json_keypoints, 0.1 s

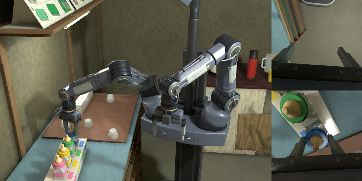R 371 -526 134, 0 0 -100, -15 -99 0, 57. L 445 15 279, 0 0 -100, 0 100 0, 110. Base. Camera 1516 304 988, -84 -34 -41, -37 93 -1
{"right": {"points": [371.0, -525.3, 253.7, 377.0, -487.8, 133.6, 365.7, -563.6, 133.8]}, "left": {"points": [445.5, 14.7, 399.3, 445.2, 79.9, 279.4, 445.2, -50.1, 279.1]}, "base": [0.0, 0.0, 0.000]}

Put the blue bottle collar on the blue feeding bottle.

{"right": {"points": [371.7, -524.6, 252.6, 380.8, -479.8, 132.6, 363.0, -569.8, 132.7]}, "left": {"points": [445.3, 14.4, 399.4, 445.2, 79.6, 279.5, 445.2, -50.4, 279.3]}}
